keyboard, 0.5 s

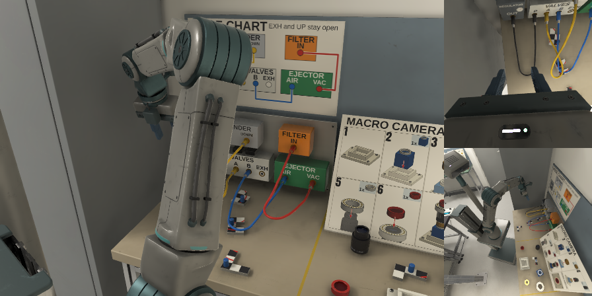R -154 412 943, 14 94 31, 92 -1 -40, 50. Base. Camera 1490, -2 43 90, 100 4 0

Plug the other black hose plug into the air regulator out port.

> a3 r8 s10 k1
